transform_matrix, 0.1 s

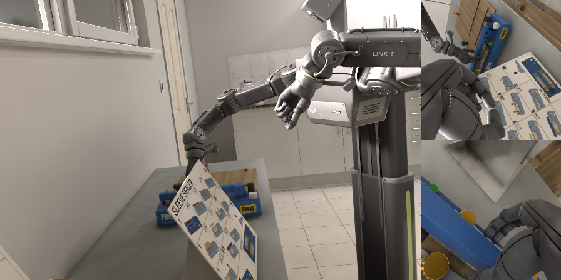R 507 -246 101, 3 -5 -100, 45 89 -3, 42, tips 12 12 105, 19 66 106, 6 66 105, -8 34 55, -18 33 48. L 471 269 368, 57 -2 -82, 34 92 21, 0, tips 15 -31 91, 16 -48 92, 6 -37 62, -8 -34 56, -18 -33 50. Base. Camera 1009 1031 535, -40 -90 -18, -90 42 -13
right matrix: -0.893 0.450 0.028 0.507 0.448 0.893 -0.047 -0.246 -0.047 -0.030 -0.998 0.101; gripper: 0.042; thumb: 0.012 0.012 0.105; index: 0.019 0.066 0.106; middle: 0.006 0.066 0.105; ring: -0.008 0.034 0.055; little: -0.018 0.033 0.048
left matrix: -0.748 0.338 0.571 0.471 0.396 0.918 -0.023 0.269 -0.532 0.209 -0.821 0.368; gripper: 0.000; thumb: 0.015 -0.031 0.091; index: 0.016 -0.048 0.092; middle: 0.006 -0.037 0.062; ring: -0.008 -0.034 0.056; little: -0.018 -0.033 0.050
base: 0.000 0.000 0.000

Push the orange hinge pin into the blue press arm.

right matrix: -0.893 0.450 0.028 0.507 0.448 0.893 -0.047 -0.246 -0.047 -0.030 -0.998 0.105; thumb: 0.012 0.011 0.105; index: 0.019 0.066 0.105; ring: -0.009 0.034 0.055; little: -0.018 0.033 0.050
left matrix: -0.748 0.338 0.571 0.471 0.397 0.918 -0.023 0.269 -0.532 0.210 -0.821 0.368; middle: 0.006 -0.037 0.063; ring: -0.009 -0.034 0.056
